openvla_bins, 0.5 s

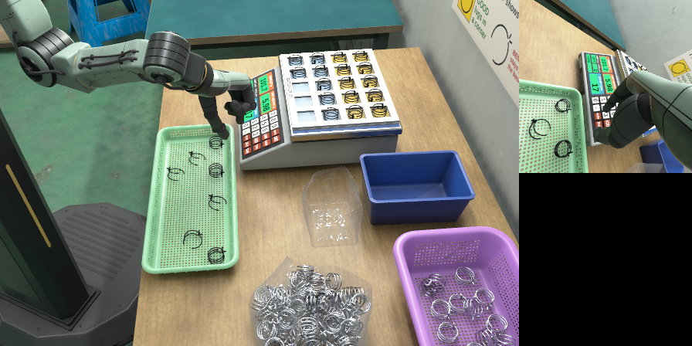R -59 -104 1115, 20 76 62, 55 -61 56, 20, tips 20 29 149, 20 84 150, 8 52 90, -13 49 79. Base. Camera 822, -4 -70 -71

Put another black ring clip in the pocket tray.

101 180 136 127 125 125 44 128 128 128 128 128 128 128 128 128 128 128 128 128 128 128
